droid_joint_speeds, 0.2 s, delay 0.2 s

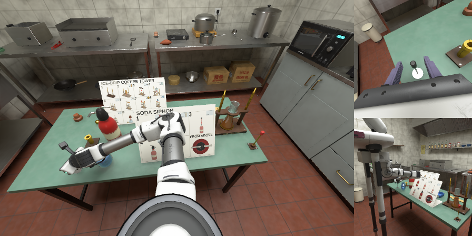R joints 11 79 -109 109 -154 36 61, 614 483 853, 28 76 -59, 94 -34 0, 56. Torso joints 681. Base. Head -7 46. Camera 250 -10 1474, 69 -8 -72, -12 -99 0

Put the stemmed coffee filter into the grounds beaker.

[0.00, -0.02, 0.01, 0.01, -0.02, 0.03, 0.01, 0.85, 0.000, 0.000, 0.000, 0.00, 0.00, 0.00]
